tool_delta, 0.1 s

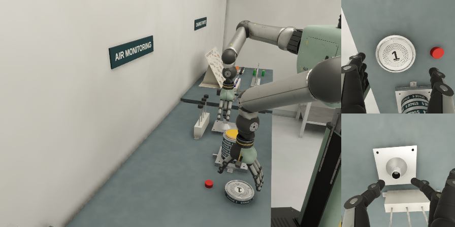R 306 576 1210, 0 100 -1, -33 -1 -94, 54, tips 0 -37 145, 23 101 130, 0 34 147, -23 103 129. L 257 605 707, 1 100 1, -86 1 52, 126, tips 0 76 144, 23 -74 147, 0 -74 146, -23 -74 147. Base. Camera 681, 0 43 90, 100 1 0

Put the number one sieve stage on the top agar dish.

R500500500500500500499t500500500i500502499m500500500r500500500 L512495509500501500500t500499500i500501500m500500500r500500500
